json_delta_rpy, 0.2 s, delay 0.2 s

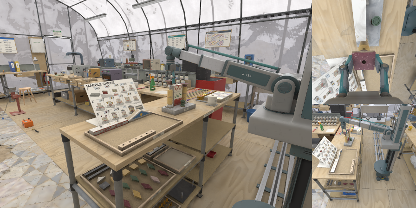R 767 28 1110, 0 0 -100, -100 7 0, 53. Base. Camera -16 1086 1294, 64 -72 -27, -75 -66 0

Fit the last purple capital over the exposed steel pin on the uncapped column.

{"arm": {"position": {"x": 0.3, "y": 0.2, "z": -4.5}, "grip": 0.45}}
